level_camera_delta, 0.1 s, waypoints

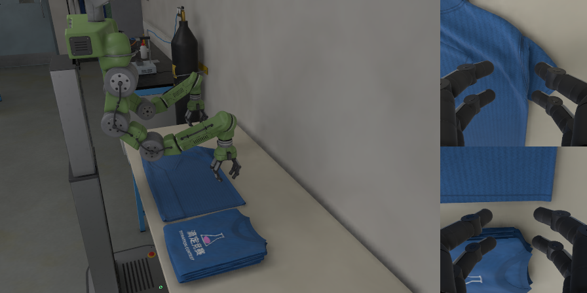R 21 813 1309, 1 100 0, 94 -2 34, 44, tips 18 -30 146, 18 30 146, -18 30 146, -18 -29 146. L -135 803 1843, 1 100 1, 94 -1 34, 43, tips 18 30 146, 18 -29 146, -18 -29 146, -18 30 146. Base. Camera 982, 0 46 89, 100 0 0

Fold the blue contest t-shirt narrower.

R509488508501500497497t500501501i500499501m500499501r500500501 L527492502501500497497t500499501i500501501m500501501r500499501 B499500500
